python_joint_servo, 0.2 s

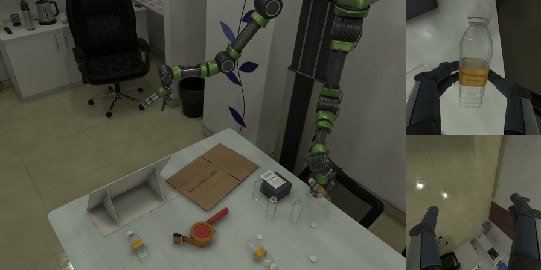R joints 29 31 62 -12 -94 -20, 659 -563 983, 52 -24 -82, 84 -3 55, 126, tips 0 -75 146, 12 74 147, -12 74 147. L joints 26 9 70 -32 -101 -56, 422 426 851, 0 0 -100, -86 51 -1, 40, tips 0 29 145, 12 -29 146, -12 -29 146. Torso joints 799. Base. Camera 1680 812 2131, -57 -54 -62, -70 71 2
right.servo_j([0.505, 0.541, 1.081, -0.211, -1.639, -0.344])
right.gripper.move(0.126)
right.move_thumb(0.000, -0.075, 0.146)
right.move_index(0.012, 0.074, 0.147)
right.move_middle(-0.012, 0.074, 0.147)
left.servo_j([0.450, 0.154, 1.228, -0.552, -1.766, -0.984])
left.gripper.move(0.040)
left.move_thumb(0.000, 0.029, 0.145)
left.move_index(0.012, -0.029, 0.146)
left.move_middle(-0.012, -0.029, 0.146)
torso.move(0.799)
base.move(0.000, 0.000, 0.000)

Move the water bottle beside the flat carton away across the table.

right.servo_j([0.505, 0.532, 1.085, -0.210, -1.644, -0.345])
left.servo_j([0.452, 0.174, 1.129, -0.545, -1.696, -0.943])
left.gripper.move(0.025)
left.move_thumb(0.000, 0.019, 0.142)
left.move_index(0.012, -0.021, 0.145)
left.move_middle(-0.012, -0.021, 0.145)
base.move(0.001, -0.002, 0.004)
